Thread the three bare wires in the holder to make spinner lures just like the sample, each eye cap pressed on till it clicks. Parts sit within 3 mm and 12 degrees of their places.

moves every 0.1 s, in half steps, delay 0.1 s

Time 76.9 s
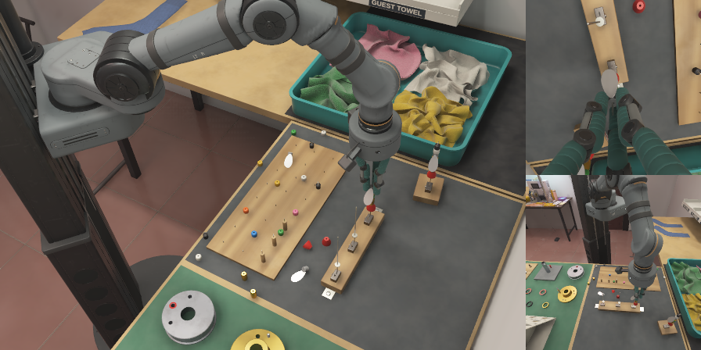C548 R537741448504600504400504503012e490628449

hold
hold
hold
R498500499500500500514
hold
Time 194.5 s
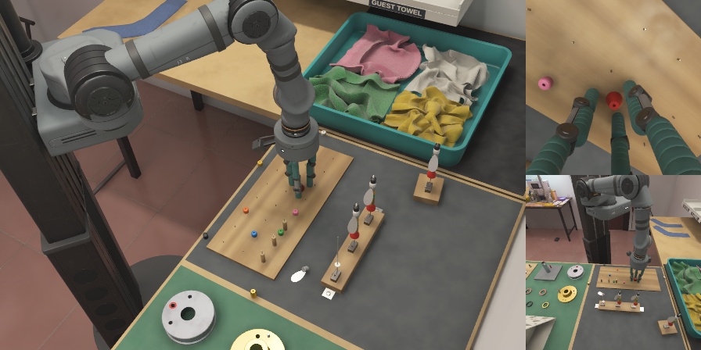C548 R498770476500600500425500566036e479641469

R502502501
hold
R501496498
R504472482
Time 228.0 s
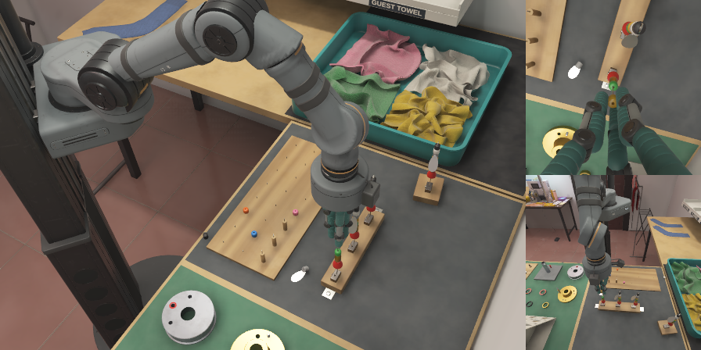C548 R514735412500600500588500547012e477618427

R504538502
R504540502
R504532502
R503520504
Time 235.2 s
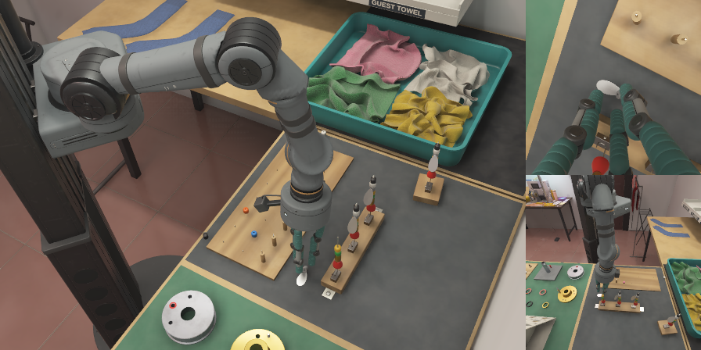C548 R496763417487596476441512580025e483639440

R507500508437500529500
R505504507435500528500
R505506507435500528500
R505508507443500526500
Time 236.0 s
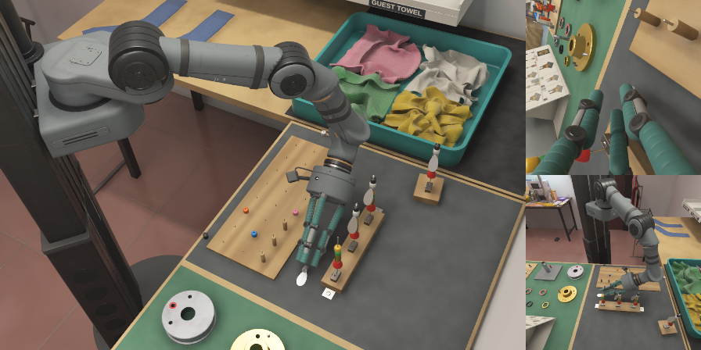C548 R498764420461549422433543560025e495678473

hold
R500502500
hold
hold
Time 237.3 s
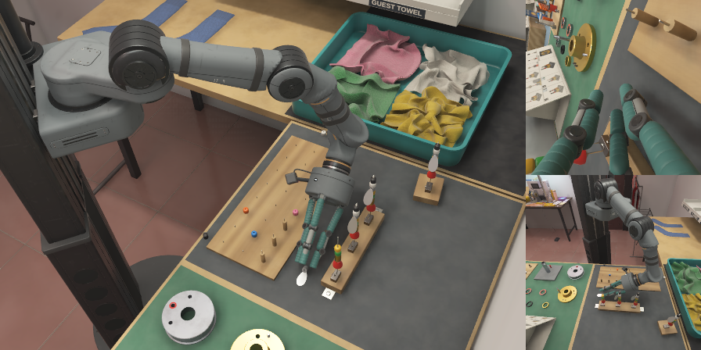C548 R498766419462549421433544560025e495681473

R500512500
R500510500
R500512500
R501512498
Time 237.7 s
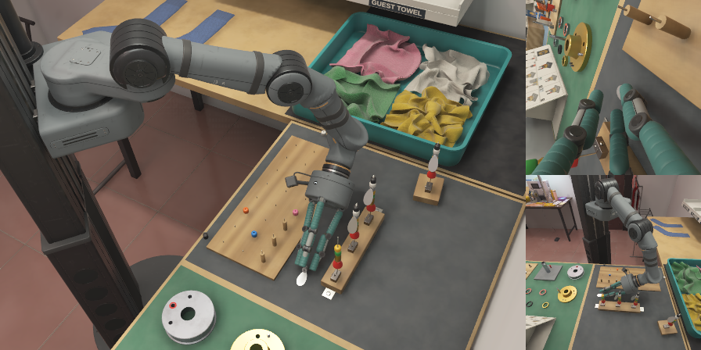C548 R498769419461548421433544560025e494684473

R500512500
R500512500
R500510500
R500500500
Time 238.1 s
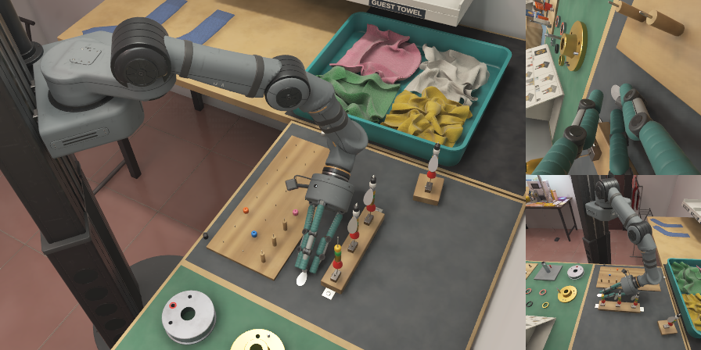C548 R498771419461548421433544560025e493686473

hold
hold
hold
hold
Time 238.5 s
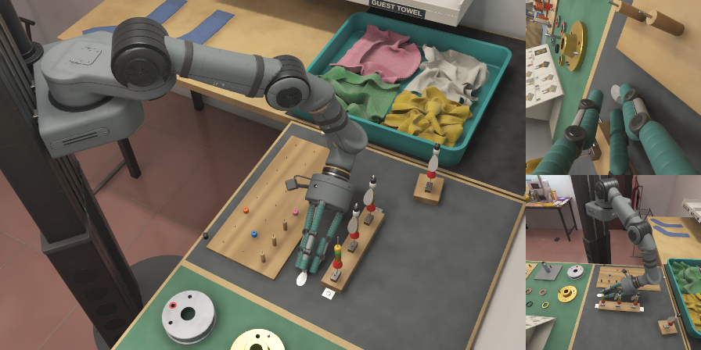C548 R498771419462548421433544560025e493686473

hold
R500500500500500500490
R500500500500500500484
hold
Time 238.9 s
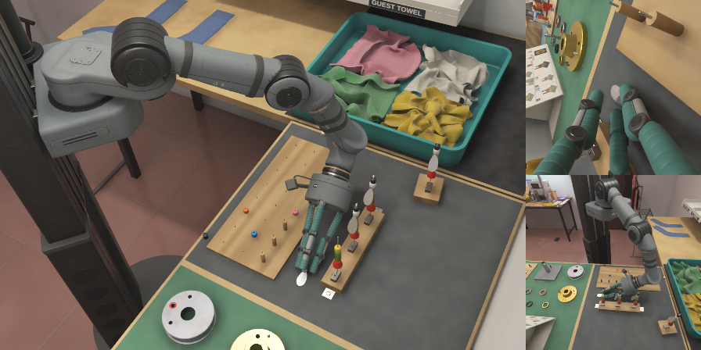C548 R498771419462549421433544560018e493686473

hold
hold
hold
hold
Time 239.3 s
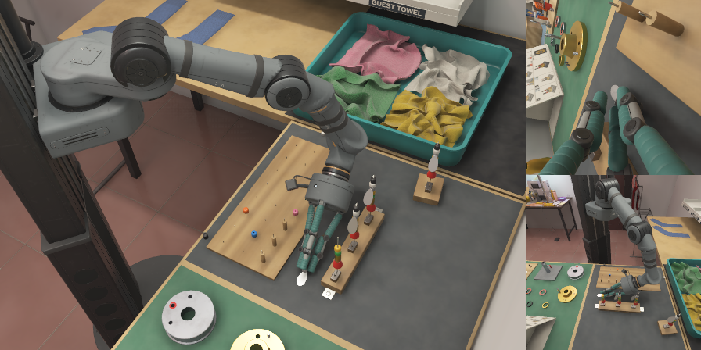C548 R498771419462549421433544560015e493686473

R500500500500500500504
hold
hold
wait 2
R500470500
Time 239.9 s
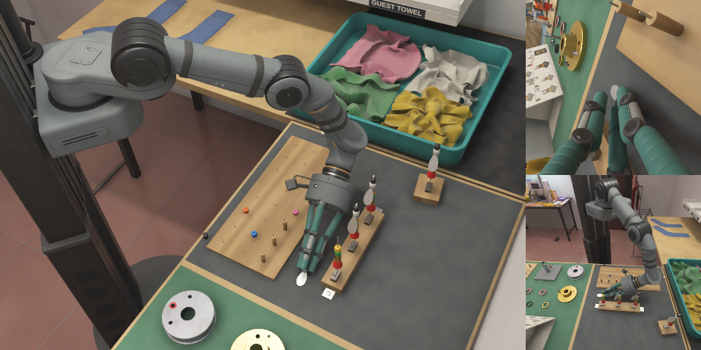C548 R498771419462549421433544560015e493686473

R499434502
R499402502
R498386499496504498500
R499394497487514480500
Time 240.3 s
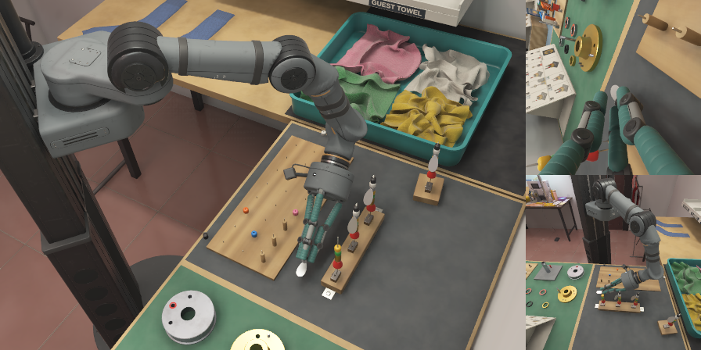C548 R498755419463550421433544560015e497664472

R503412495478526458500
R507436495468536438500
R508456497462542423500
R512466499460546418500e478490494
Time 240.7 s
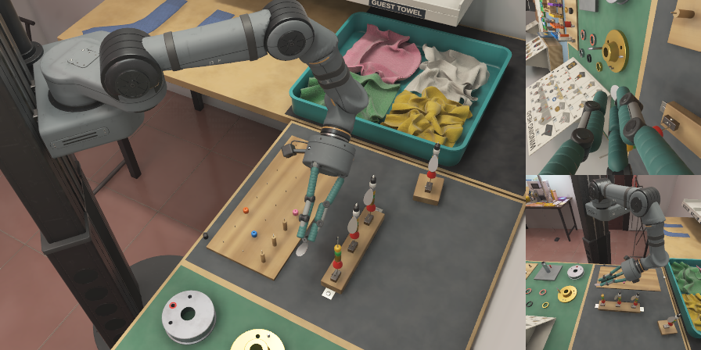C548 R499738419465549421467573560015e494651471

R514470498462546414500
R516474494464544414500
R518478495466544414500
R522480495466544414500
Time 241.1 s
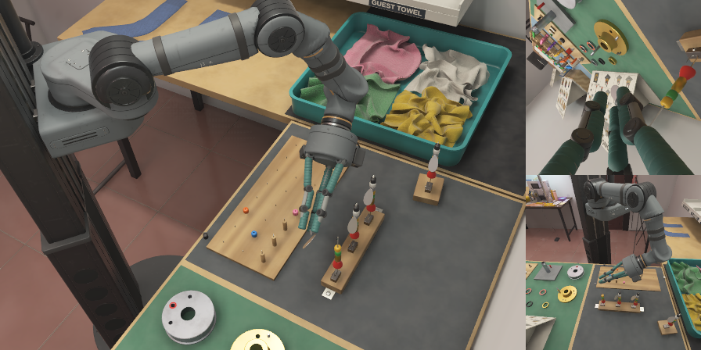C548 R502732418469549418539585536015e489649469

R522480495466544414500
R522482495469544414500
R524484496470544412500e480514490
R526488493470544412500
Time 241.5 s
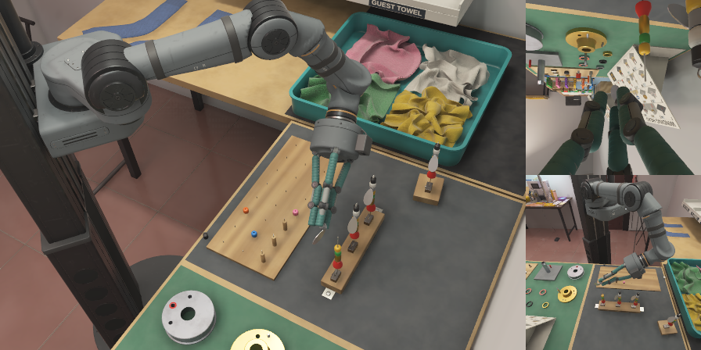C548 R507728417473549417589545498015e486650467

R529492492470544412500
R533504492472544411500
R532518493475540414500
R519530494483528438500
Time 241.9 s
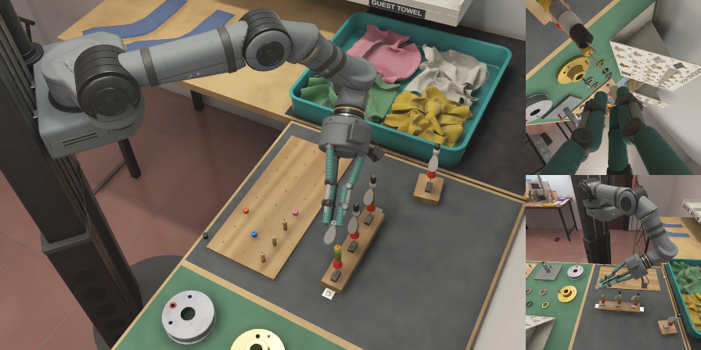C548 R513727416477548415590477463015e485658466

R507532495491514469500
R502522496495504487500
R502508501
hold
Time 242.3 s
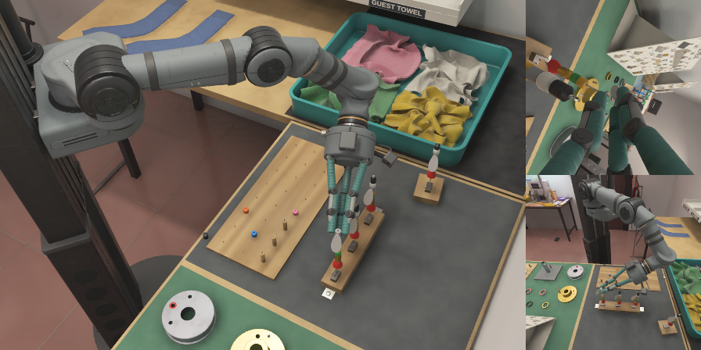C548 R515733415480547414578455457015e484663466

R500500500502500501500
R500502500
R500506500
R499510502
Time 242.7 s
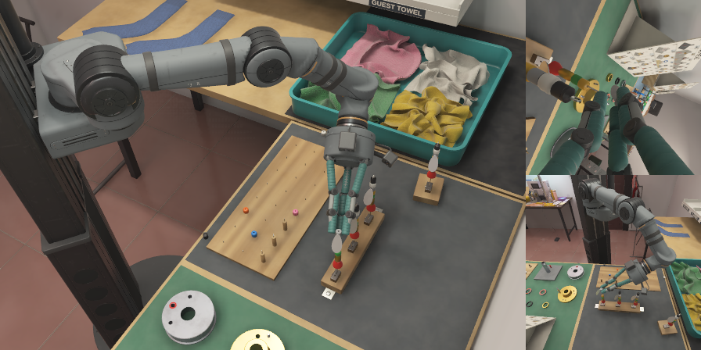C548 R515733415480548414578455457015e484663466

R499512502
R500510500
R500510500
R500512500
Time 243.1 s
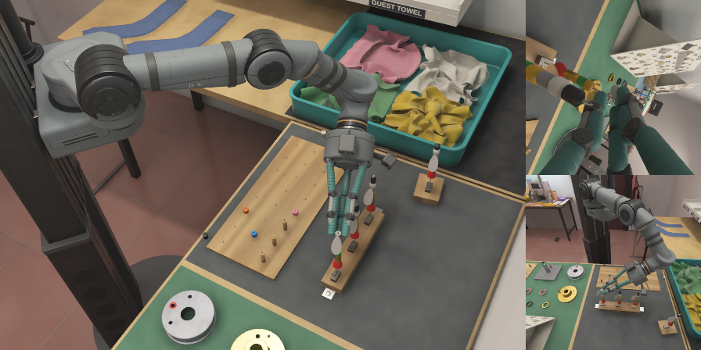C548 R515735415480548414578455457015e485665466

R500510500
hold
hold
hold
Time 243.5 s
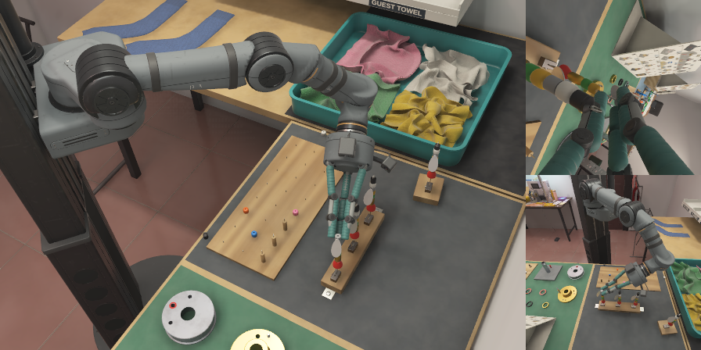C548 R515737415480548414578455457015e485666466

hold
hold
hold
R500498500
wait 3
R500506500
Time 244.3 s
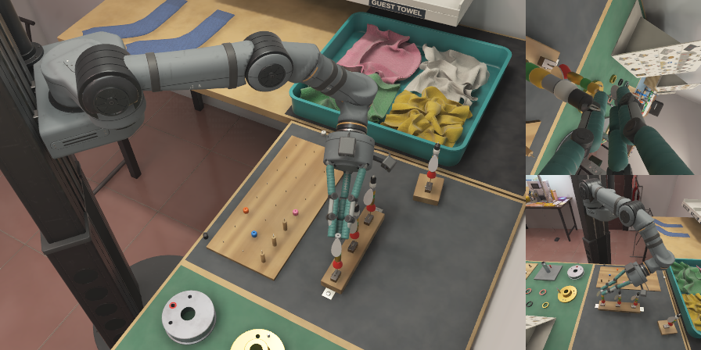C548 R515736415480548414578455457015e485666466

R500512500503500499500
R501508503518502495500
R499502502536504491500
R499498502544506488500e465446445
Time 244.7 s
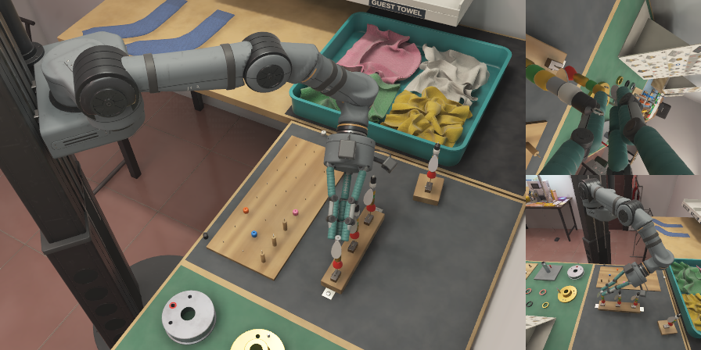C548 R515738415480559422576459450015e482662461

R499500502544508488500
R499502502544510488500
R499502502544512488500
R499502502543514485500
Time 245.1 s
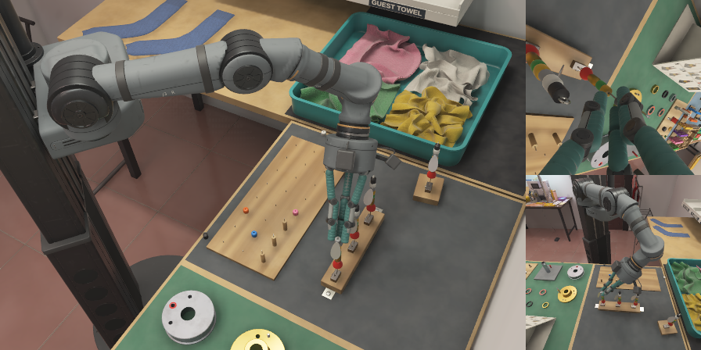C548 R515738415483583447569472433015e475652448

R499504502541516484500
R497508501542516483500
R498510499542516483500e458496435
R496510498543518481500e458498435
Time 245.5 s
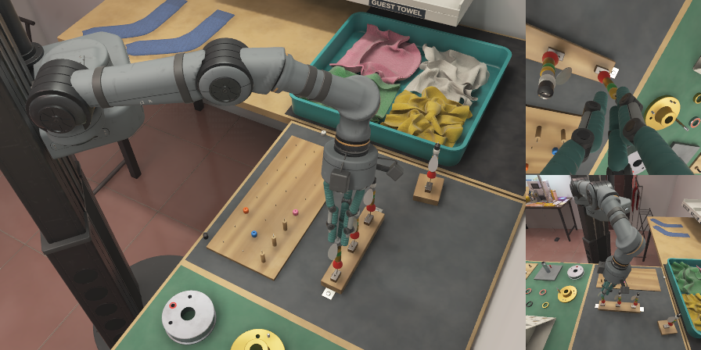C548 R515739414490597477558487420014e467648435

R498510499537518483500e465488443
R497508501523512489500
hold
hold
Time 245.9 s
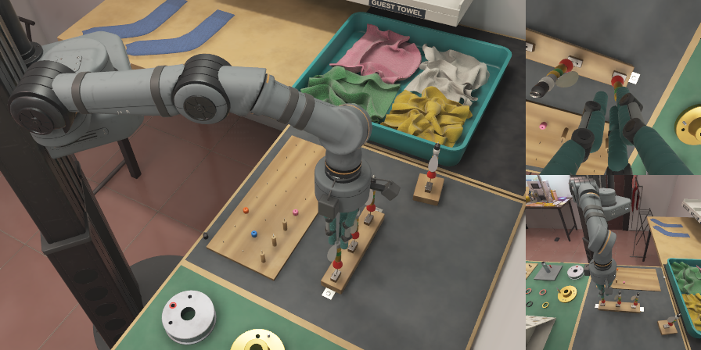C548 R515740414498600496550497414014e462647426

hold
R500500500500500500500
hold
R499500502
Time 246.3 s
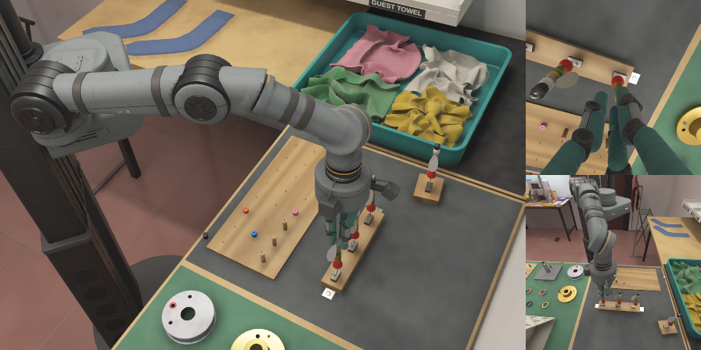C548 R515740414498600496550497414014e462647426

hold
R500500500
hold
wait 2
R499500502500500500514
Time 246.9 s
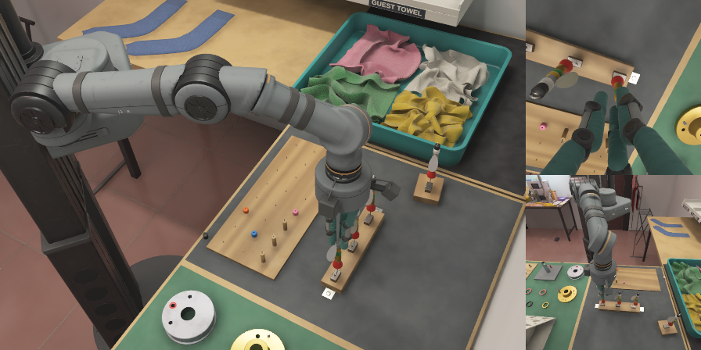C548 R515740414498600496550497414014e462647426

R499500502500500500512
hold
hold
hold
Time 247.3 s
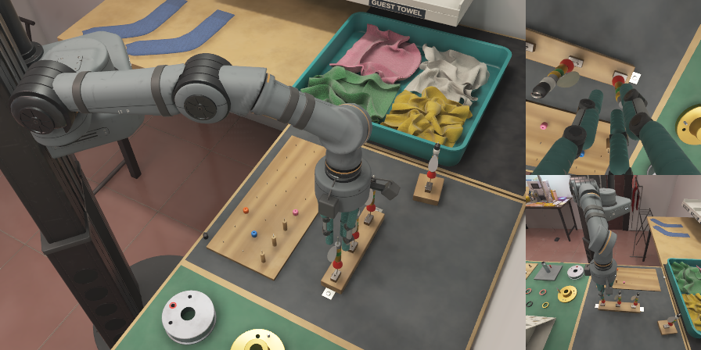C548 R515740414498600496550497414026e462647427

R500484500
R499456502
R498440526500496500500
R498440564502492501500
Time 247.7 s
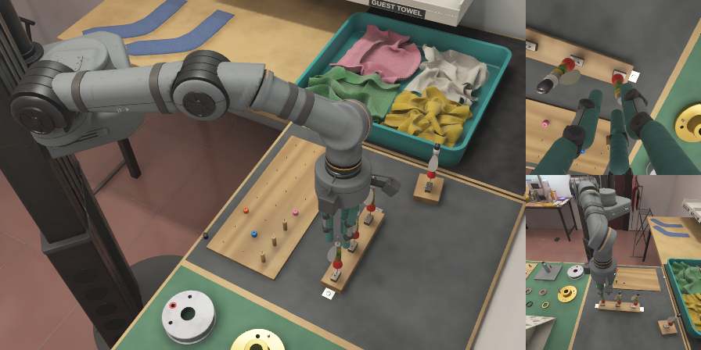C548 R515734415498600496550497414026e461641428

R501468594504484502500
R503508608504478502500
R503536613504474500500
R505544614505470498500
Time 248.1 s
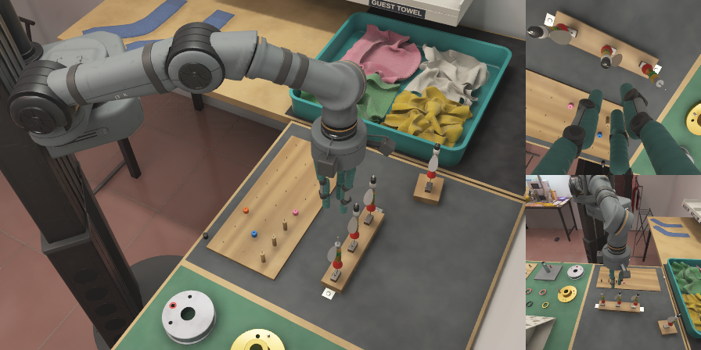C548 R515730435499600498561499421026e460639439

R503544613506466496500
R500544614506464496500
R498542613507464495500
R501542612507464495500
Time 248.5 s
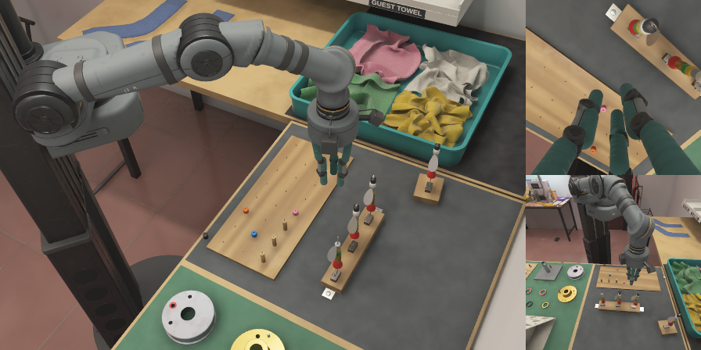C548 R515740460501600501580500439026e461643452

R502540610507464495500
R501542612505462494500
R502542610505464494500
R504542611505466494500
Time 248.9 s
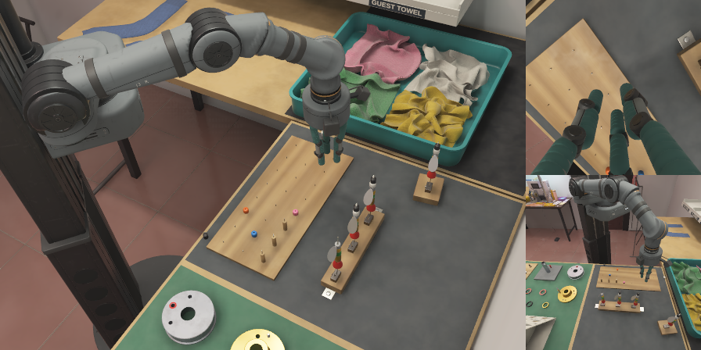C548 R515749484503600506593499464026e464649464

R507542613505468494500
R506542614505470494500
R506542610504474493500
R504540602504478493500
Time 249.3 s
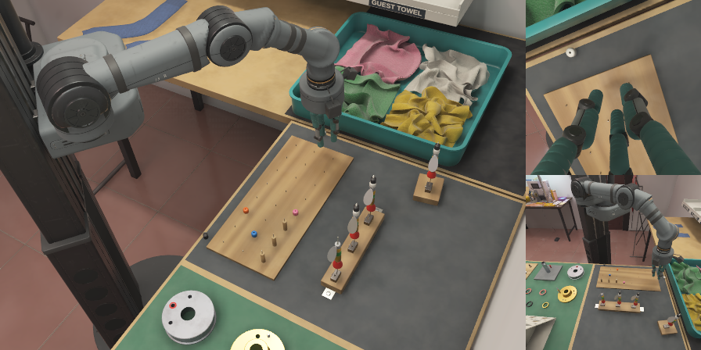C548 R516759509505599510599496487026e467658478

R501536580503486495500
R502530550502492496500
R502520523
R501508507
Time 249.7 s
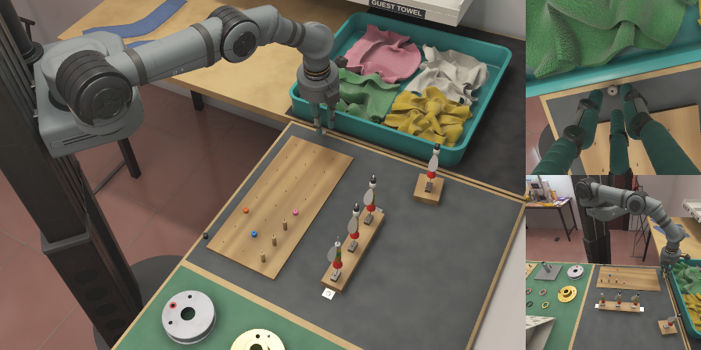C548 R516766524507599511600494497026e469664486

hold
hold
R501502498
R502516496
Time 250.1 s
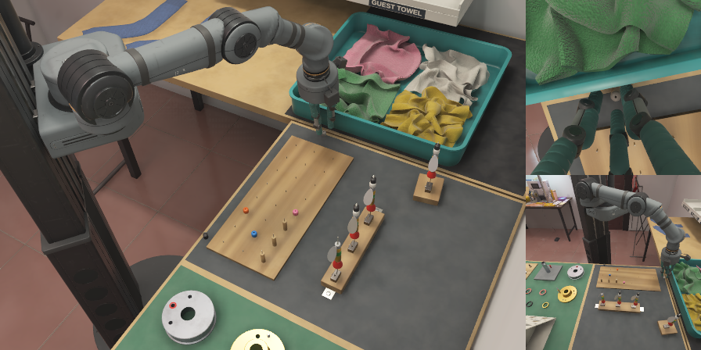C548 R516767524507599512600493496026e469664486

R503528495
R502528496
R503520499
R500510500
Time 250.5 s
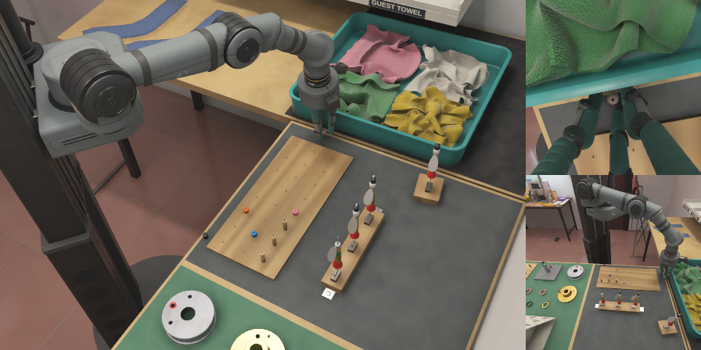C548 R516772523507599512600493496026e470668486

hold
hold
R500504500500500500481
hold
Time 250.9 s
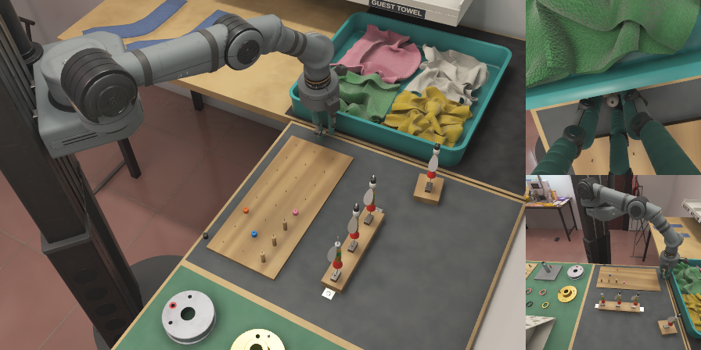C548 R516772523507599511600493496025e470668486

hold
hold
hold
hold
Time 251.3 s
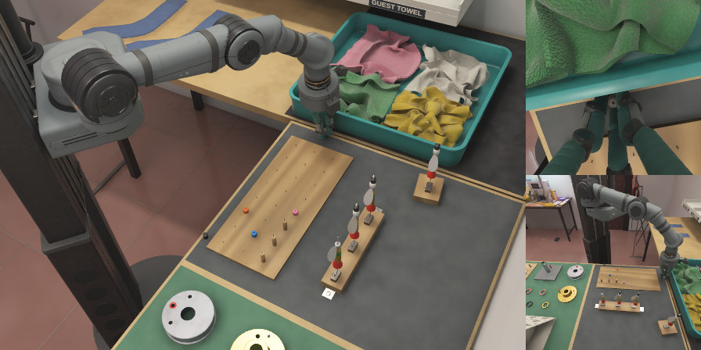C548 R516772523507599511600493496013e470668486

hold
hold
R501486489
R501462471
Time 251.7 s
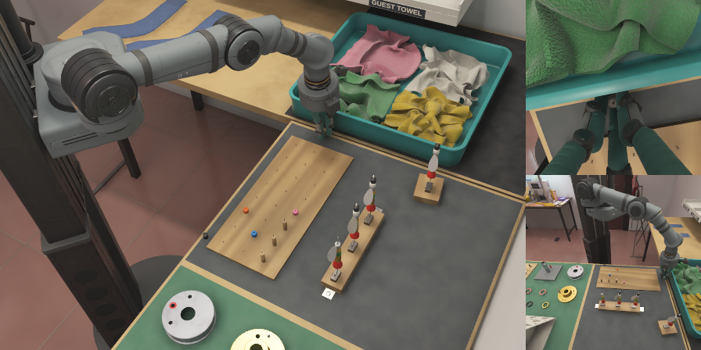C548 R516772523507599511600493496012e470667485

R499446439
R496444403499500502500
R497450383497500505500
R499456375496500505500e489460428
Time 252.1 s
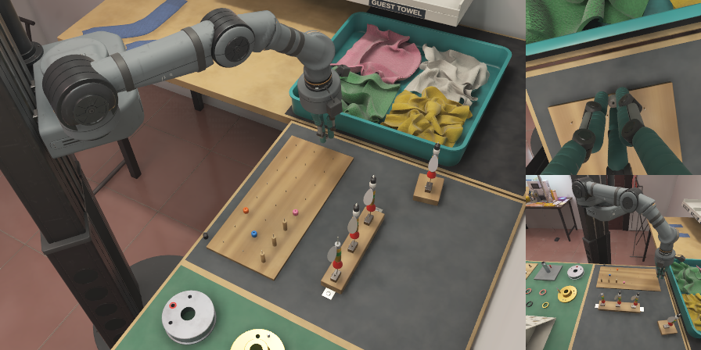C548 R516760504507599511600493496012e466656473

R498460377494498504500
R494458379496500505500
R494456384496500505500
R499458384493500505500
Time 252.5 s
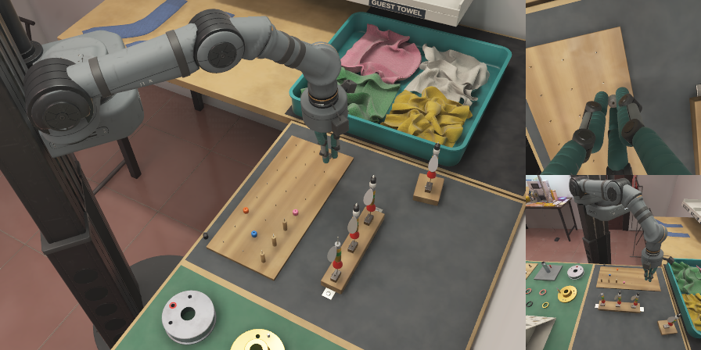C548 R516751478505599508600495497012e463647458

R499460384493500505500
R495458382494500504500
R494458379496500505500
R496456376496500505500
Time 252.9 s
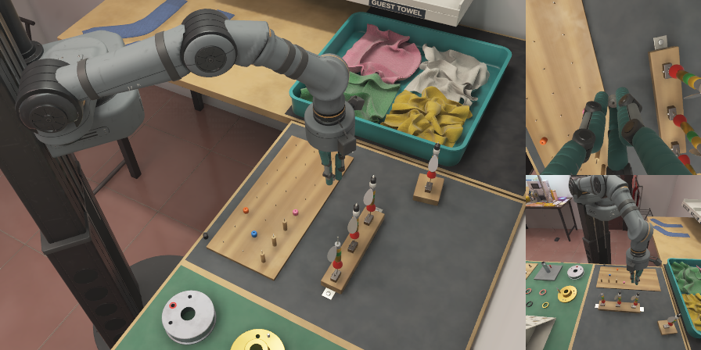C548 R515741453503600504600497497012e462639445

R499458379496500505500
R498458381494500504500e518432444
R495458386e512438444
R494462395495500502500
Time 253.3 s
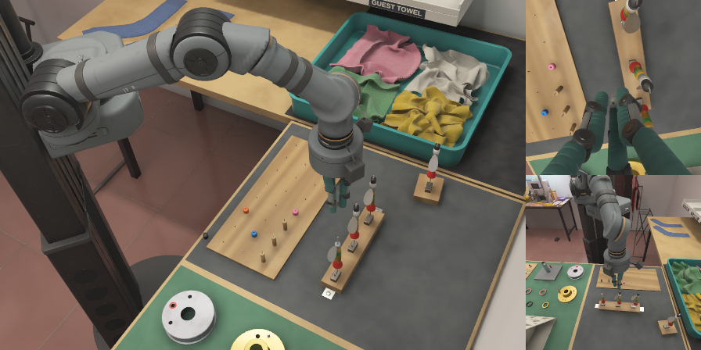C548 R515732427501600502600499497012e464628431

R494474408
R496496436
R501510465
R503508488
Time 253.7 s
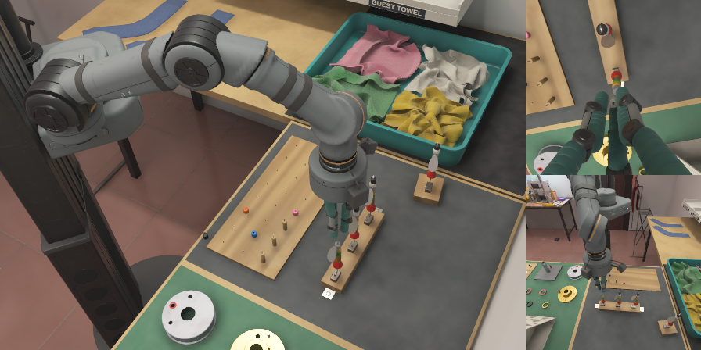C548 R514730412500600501600500497012e463628424

hold
hold
hold
R500502500
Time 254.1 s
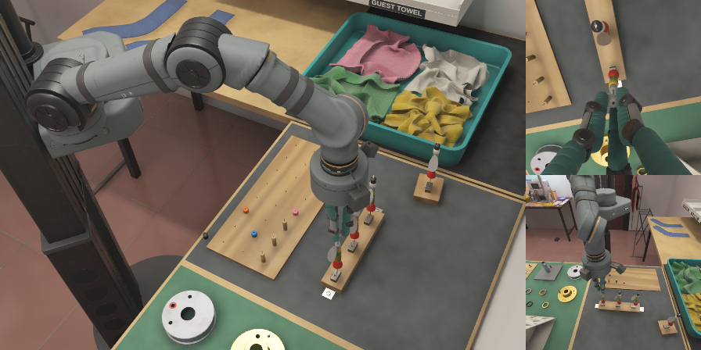C548 R514730412500600500600500497012e463628424

R499504497
R498506499
R498506499
R500510500
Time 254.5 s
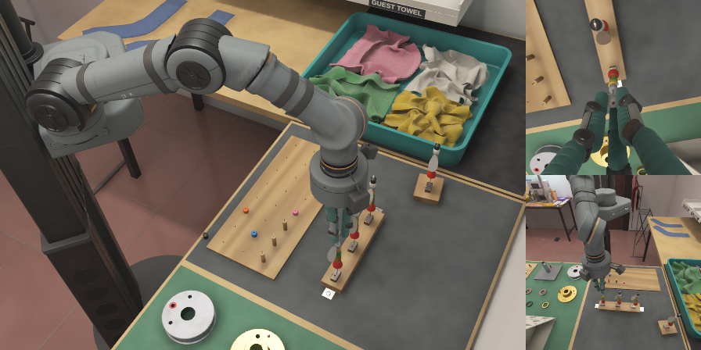C548 R514731411500600500600500497012e463629423

R500512500
R502508501
hold
R500500500
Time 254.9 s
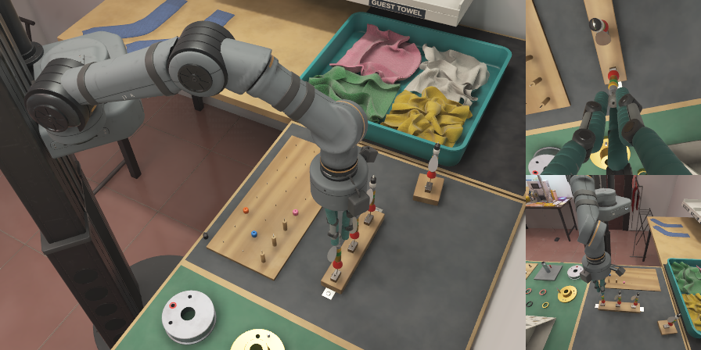C548 R514733412500600500600500497012e464630423

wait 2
R500512500
R501522498
R500522500
R498514499
